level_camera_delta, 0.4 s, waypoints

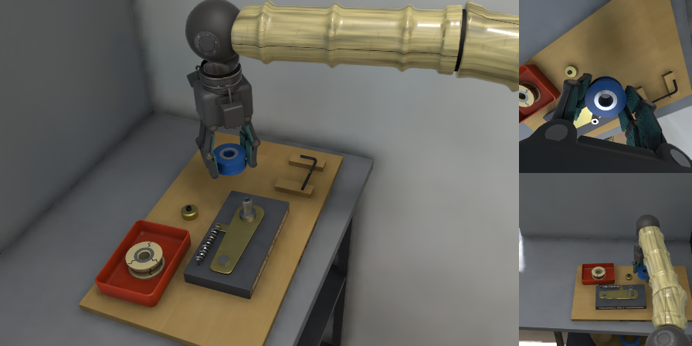R -76 543 701, 0 100 2, 93 0 38, 56. Camera 660, -3 64 77, 100 5 0

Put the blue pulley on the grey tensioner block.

R528506432498500500494
